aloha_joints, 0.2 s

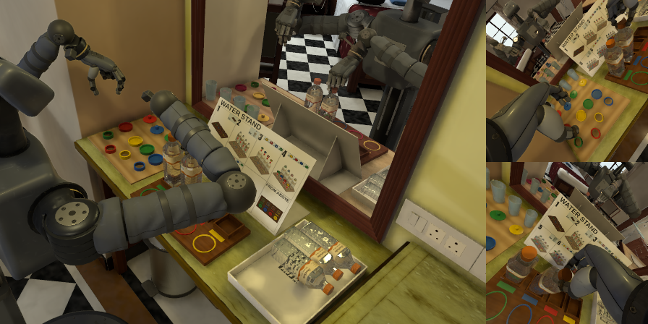R joints 93 27 -77 113 61 -97 79, 511 -39 219, -1 0 -100, 100 2 -1, 12, tips 15 29 124, 15 66 125, 7 45 62, -10 43 56, -22 42 51. L joints 51 63 -9 120 84 -101 15, 448 318 277, 0 0 -100, -90 43 0, 53, tips 15 -13 124, 24 -80 125, 6 -81 125, -10 -40 66, -22 -39 60. Torso joints 646. Base. Camera -126 -820 966, 59 53 -62, 71 -70 7
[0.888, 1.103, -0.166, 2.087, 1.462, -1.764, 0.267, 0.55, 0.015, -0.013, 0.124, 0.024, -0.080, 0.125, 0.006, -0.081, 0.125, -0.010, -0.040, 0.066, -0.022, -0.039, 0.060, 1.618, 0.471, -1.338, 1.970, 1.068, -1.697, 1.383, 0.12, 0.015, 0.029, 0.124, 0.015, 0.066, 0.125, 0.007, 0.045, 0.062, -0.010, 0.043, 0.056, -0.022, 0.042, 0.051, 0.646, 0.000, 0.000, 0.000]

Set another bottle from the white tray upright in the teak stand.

[0.887, 1.104, -0.164, 2.088, 1.463, -1.763, 0.267, 0.55, 0.015, -0.013, 0.124, 0.024, -0.080, 0.126, 0.006, -0.081, 0.125, -0.010, -0.040, 0.065, -0.021, -0.039, 0.060, 1.611, 0.476, -1.340, 1.978, 1.063, -1.690, 1.379, 0.00, 0.015, 0.042, 0.120, 0.017, 0.052, 0.121, 0.007, 0.045, 0.062, -0.010, 0.043, 0.056, -0.022, 0.042, 0.051, 0.646, 0.000, 0.000, 0.000]
